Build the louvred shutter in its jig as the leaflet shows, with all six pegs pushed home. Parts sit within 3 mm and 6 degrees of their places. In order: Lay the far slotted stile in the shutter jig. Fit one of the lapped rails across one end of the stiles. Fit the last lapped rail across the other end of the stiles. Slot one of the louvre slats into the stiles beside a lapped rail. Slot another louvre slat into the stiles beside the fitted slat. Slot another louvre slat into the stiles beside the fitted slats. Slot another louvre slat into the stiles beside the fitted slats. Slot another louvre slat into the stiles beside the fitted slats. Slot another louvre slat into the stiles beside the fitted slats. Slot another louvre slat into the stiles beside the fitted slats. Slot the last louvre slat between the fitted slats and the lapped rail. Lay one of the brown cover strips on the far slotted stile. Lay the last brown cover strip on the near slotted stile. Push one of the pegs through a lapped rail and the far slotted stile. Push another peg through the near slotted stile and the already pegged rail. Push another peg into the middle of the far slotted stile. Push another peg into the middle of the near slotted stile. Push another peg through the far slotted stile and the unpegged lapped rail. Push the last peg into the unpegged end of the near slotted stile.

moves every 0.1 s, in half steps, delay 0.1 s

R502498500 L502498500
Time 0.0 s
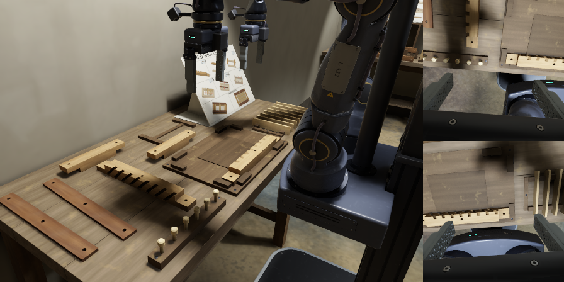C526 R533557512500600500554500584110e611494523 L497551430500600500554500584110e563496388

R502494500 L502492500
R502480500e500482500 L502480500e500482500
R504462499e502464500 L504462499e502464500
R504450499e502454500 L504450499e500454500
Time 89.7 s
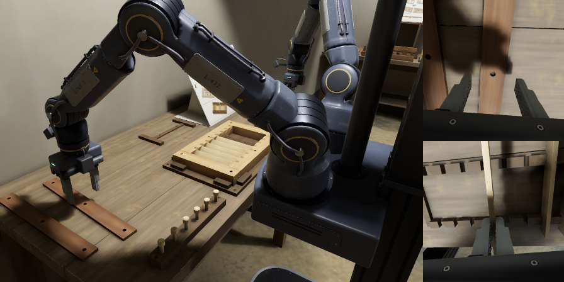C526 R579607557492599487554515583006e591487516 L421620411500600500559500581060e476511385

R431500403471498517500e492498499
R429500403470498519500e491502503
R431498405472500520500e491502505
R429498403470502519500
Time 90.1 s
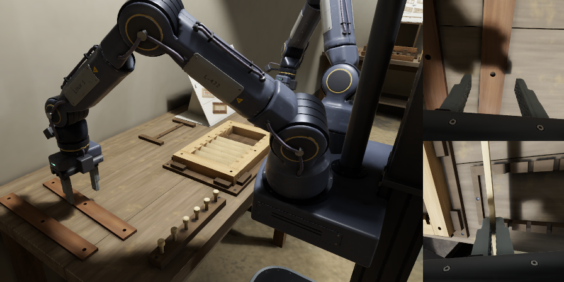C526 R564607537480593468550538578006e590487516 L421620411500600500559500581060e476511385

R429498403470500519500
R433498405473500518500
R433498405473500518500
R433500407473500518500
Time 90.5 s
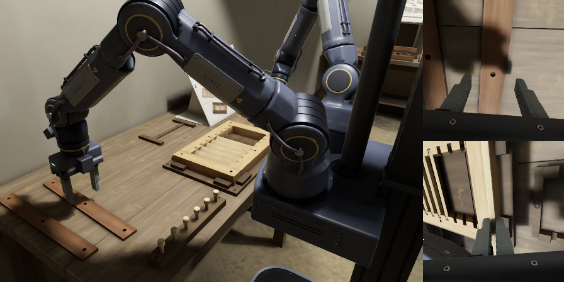C526 R549607518469581451544558569006e586489519 L421620411500600500559500581060e476511385

R438506414479500515500
R446514424486500510500
R465518445
R481520468e470518511
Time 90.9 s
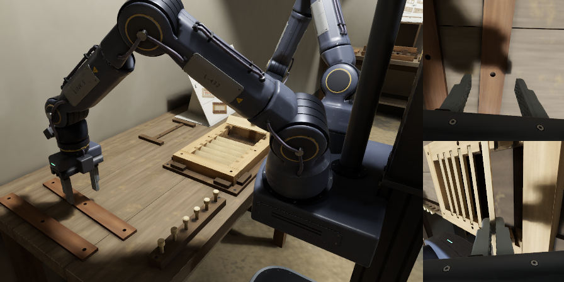C526 R537609501463571441538570560006e579493523 L421620411500600500559500581060e476511385

R494514487500502502500e481510505
hold
R502500500
hold
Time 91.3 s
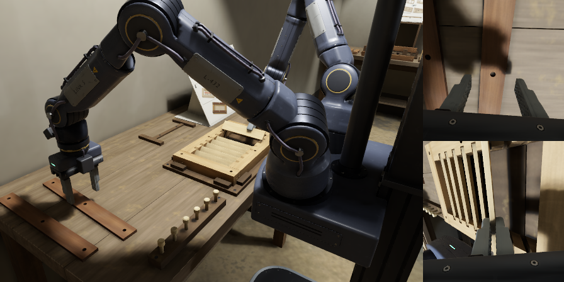C526 R535611498461571441538571560006e577494524 L421620411500600500559500581060e476511385

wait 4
R502500500
hold
hold
R502498500
R500500500
R498504498
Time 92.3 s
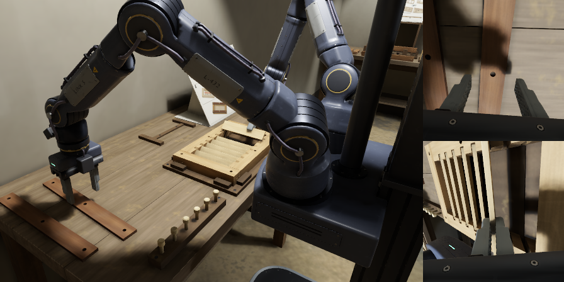C526 R535611499462571441538571560006e577494524 L421620411500600500559500581060e476511385

R499506496
R499506494
R499506494
R499506494
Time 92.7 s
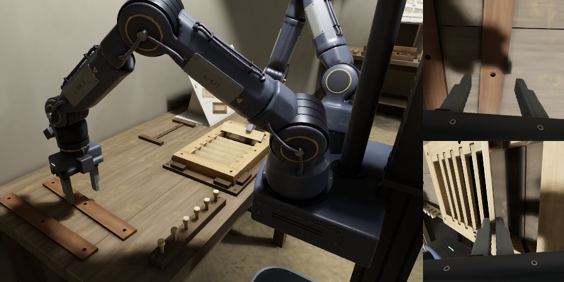C526 R534613498462571441538571560006e575495525 L421620411500600500559500581060e476511385

R499508496
R499508494
R497506493
R497506493
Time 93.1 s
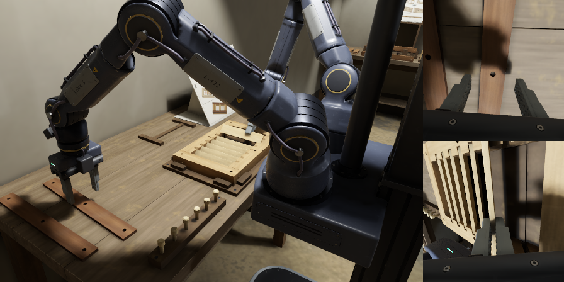C526 R533614497462571441538571560006e574497526 L421620411500600500559500581060e476511385

R497508493
R499508492
R499508492
R497506493
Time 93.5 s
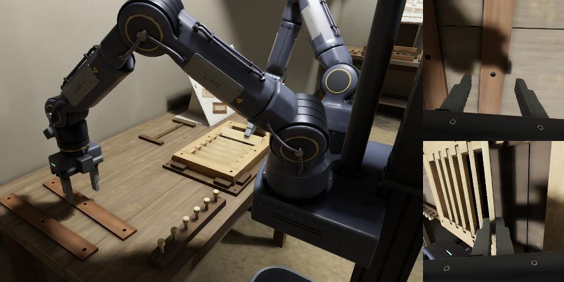C526 R533616495462571441538571560006e572498527 L421620411500600500559500581060e476511385

R497508493
R497508493
R497508491
R497508493
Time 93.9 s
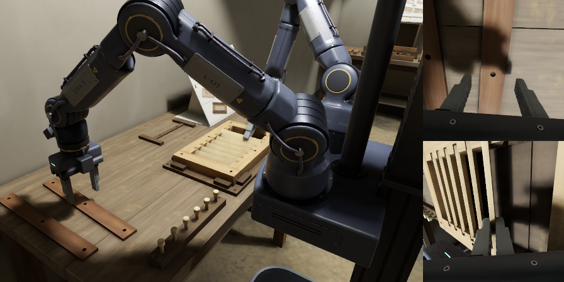C526 R532618494462571441538571560006e571500528 L421620411500600500559500581060e476511385

R497508493
R497508493
R497508493
R499504494
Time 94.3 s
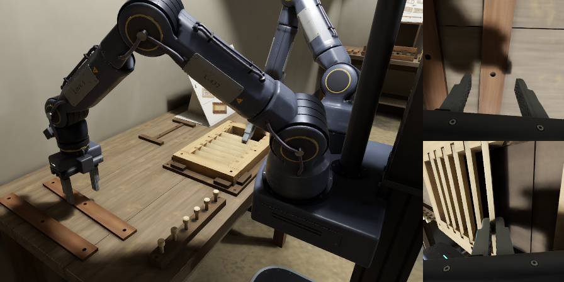C526 R531620492462571441538571559006e569502529 L421620411500600500559500581060e476511385

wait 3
R502500500500500500510
R502500500500500500507
hold
hold
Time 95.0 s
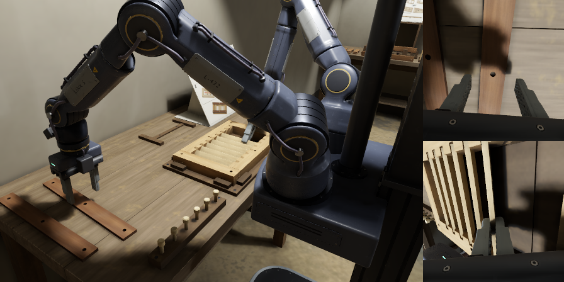C526 R530620492462571441538571560006e569502529 L421620411500600500559500581060e476511385

hold
hold
R504496501
R507490507
R510480514
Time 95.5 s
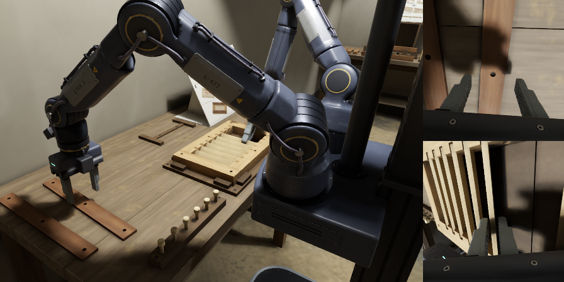C526 R531620492462571441538571560013e570501529 L420620411500600500559500581060e476511385

R514472523
R523466532500500500508
R536462551500500498500
R547466567505500497500
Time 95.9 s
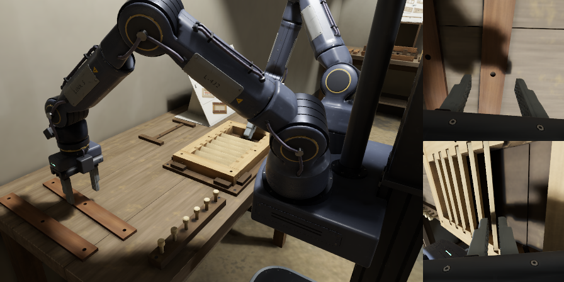C526 R534614498462571441538570560013e576495525 L420620411500600500559500581060e476511385

R559480579514500492500
R564492586520500487500
R568500591523498486500
R567502593523498486500e512490490
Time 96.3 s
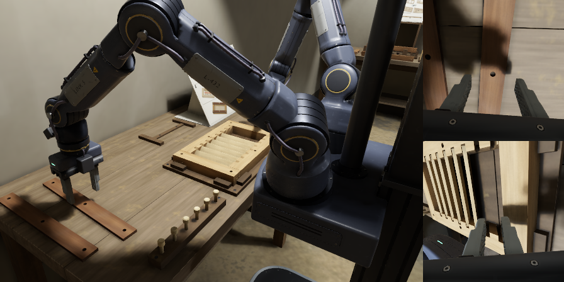C526 R546610514466579449543562566021e585491521 L421619411500600500559500581060e476511385

R569504593523500486500e507494493
R569504593523500486500
R570504591523500486500
R570504591523500484500
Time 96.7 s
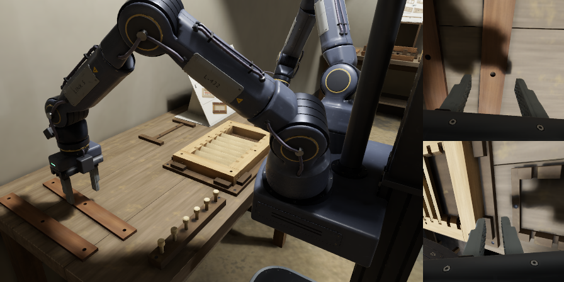C526 R561611533475589461548546575021e587490520 L421620411500600500559500581060e476511385

R569504593523500484500
R567502593523500486500
R569502593525500486500
R570502591525500486500e492510513
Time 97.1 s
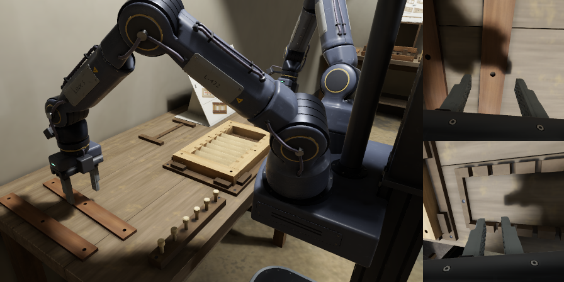C526 R575611552485596476552528581021e588491522 L421620411500600500559500581060e476511385

R570502591523498486500
R568500591523500486500
R563500584520500487500
R553498572518500489500
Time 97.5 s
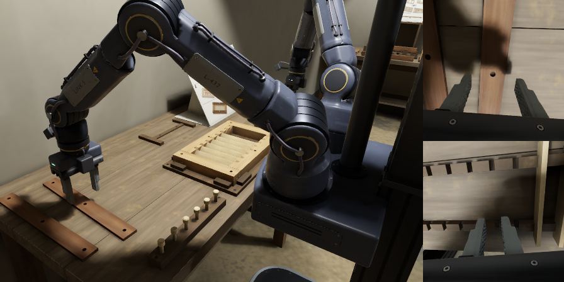C526 R589612571495600492554510584021e587494526 L421619411500600500559500581060e476511385

R538498551514500492500
R523500530509500495500
R512500512
R504498503502500498500
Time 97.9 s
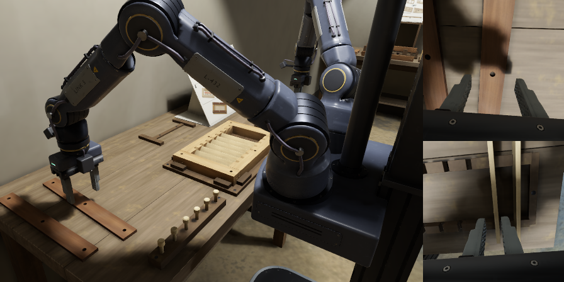C526 R596612580500600499554501584021e587495529 L421619411500600500559500581060e476511385

R500498498
hold
R502502498
R503510496
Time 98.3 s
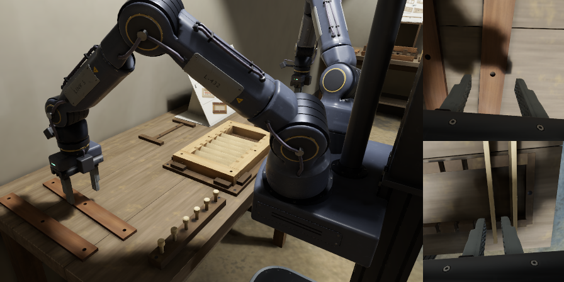C526 R596612581500600500554500584021e586495528 L421619411500600500559500581060e476511385

R501524496
R501538496
R500544498
R502536500
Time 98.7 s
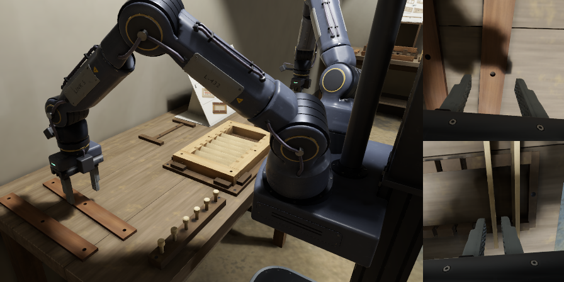C526 R596618580500600500554500584021e586499532 L421619411500600500559500581060e476511385

R502524500
R502510498
hold
hold
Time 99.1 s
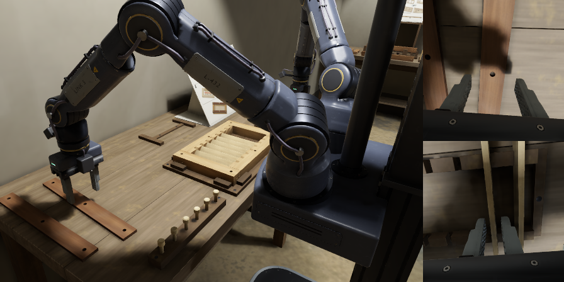C526 R596622580500600500554500584021e585501534 L421619411500600500559500581060e476511385

R500498498500500502479
hold
hold
hold
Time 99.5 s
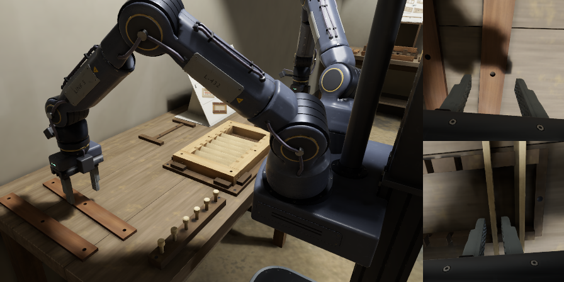C526 R596622580499600500554501584018e586501534 L421619411500600500559500581060e476511385

hold
hold
R502494498
R502484498
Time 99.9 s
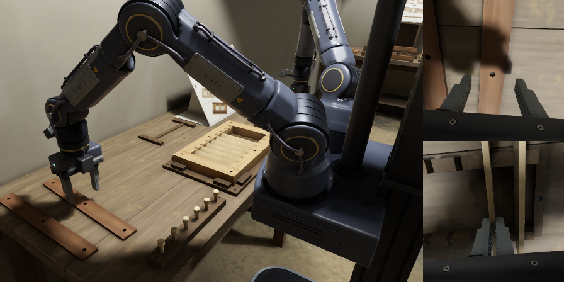C526 R596622580499600500554501584006e586501534 L421619411500600500559500581060e476511385

R502470498e495486483
R500456498
R493446491 L500498498
R479440470496500501500
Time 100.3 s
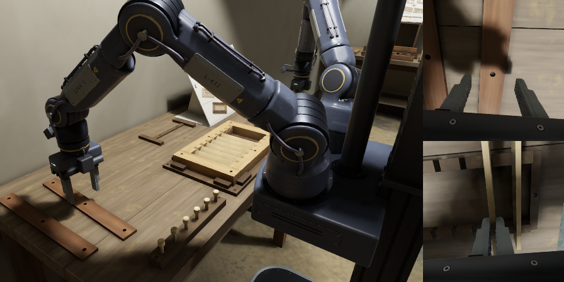C526 R596614580499600500554500584006e586496529 L421619411500600500559500581060e476511385

R459450442489500506500
R443470419482500511500
R433488405475500516500
R431498405473500518500
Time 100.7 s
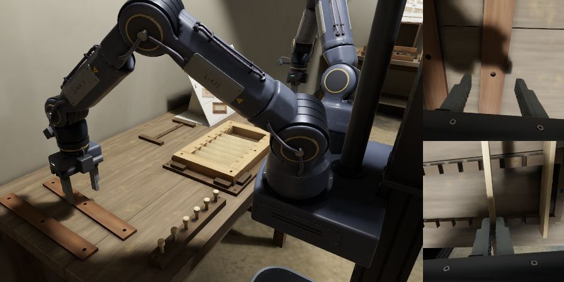C526 R585607565492599489554513583006e588489521 L420619411500600500559500581060e476511385

R429500403470500519500
R429500403470500519500e495496495
R429498403471500517500
R429498403473500518500
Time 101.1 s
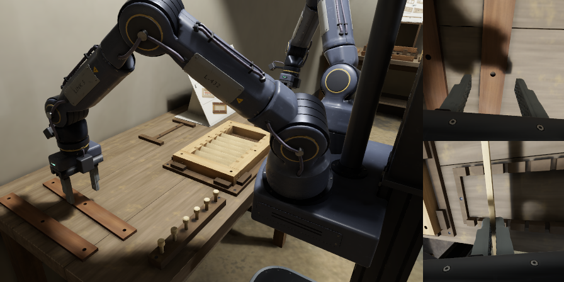C526 R570607546480593469550537578006e588488519 L420619411500600500559500581060e476511385

R429498403473500518500
R431498403472500520500
R433498405470500519500
R431498403470500519500
